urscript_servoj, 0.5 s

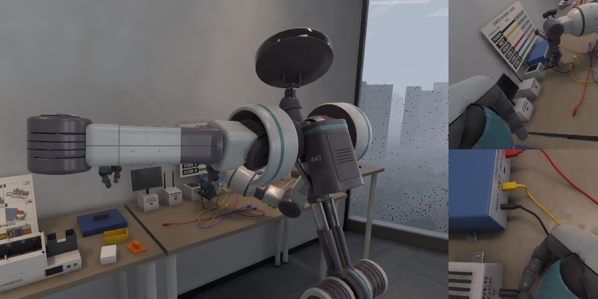R joints 56 13 -32 91 13 -94 150, 837 -63 839, 60 48 -64, -12 -73 -67, 0, tips 24 45 134, 29 65 136, 9 56 79. L joints 43 96 -25 107 128 -48 -53, 599 486 1086, 15 -10 -98, -60 78 -17, 9, tips 21 -37 153, 23 -79 155, 9 -54 93. Torso joints 481. Base. Camera -573 737 1425, 81 -55 -18, -56 -83 0
servoj([0.9801, 0.2188, -0.5591, 1.5872, 0.2202, -1.6376, 2.6203]) # right
rq_move(255) # right
set_thumb([0.024, 0.045, 0.134]) # right
set_index([0.029, 0.065, 0.136]) # right
set_middle([0.009, 0.056, 0.079]) # right
servoj([0.7461, 1.6728, -0.4293, 1.8712, 2.2266, -0.8323, -0.9315]) # left
rq_move(236) # left
set_thumb([0.021, -0.037, 0.153]) # left
set_index([0.023, -0.079, 0.155]) # left
set_middle([0.009, -0.054, 0.093]) # left
set_torso([0.481])
set_base([0.000, 0.000, 0.0000])

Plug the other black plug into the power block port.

servoj([0.9789, 0.2153, -0.5602, 1.5767, 0.2164, -1.6276, 2.6195]) # right
set_thumb([0.025, 0.051, 0.131]) # right
set_index([0.029, 0.059, 0.132]) # right
servoj([0.7458, 1.6719, -0.4281, 1.8709, 2.2249, -0.8335, -0.9301]) # left
rq_move(235) # left
set_thumb([0.022, -0.037, 0.153]) # left
set_base([0.000, 0.000, 0.0001])
